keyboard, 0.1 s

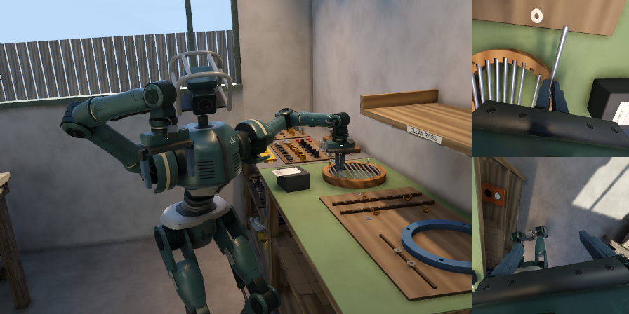R -186 308 902, 0 100 0, -80 0 -60, 110. L 412 534 1550, 1 100 2, -100 1 0, 7. Base. Camera 623, -2 28 96, 100 7 0

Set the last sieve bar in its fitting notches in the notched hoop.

L> d11 f2 w20 e1 x7
